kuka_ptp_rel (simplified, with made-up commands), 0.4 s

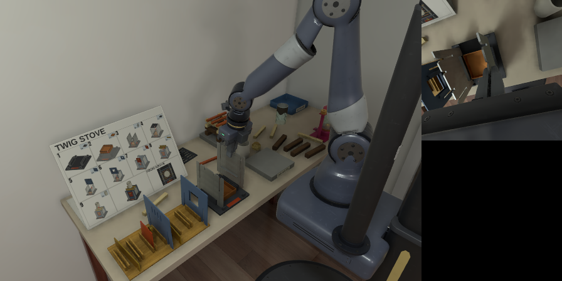R joints -26 22 115 -8 34 -148, 381 141 158, 17 0 -98, 1 -100 0, 3. Torso joints 540. Base. Camera -210 749 748, 63 -56 -54, -66 -75 -1

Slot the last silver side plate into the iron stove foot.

PTP_REL {A1 -0.12, A2 2.44, A3 0.82, A4 -1.13, A5 -3.33, A6 1.06}
GRIP(0.0)
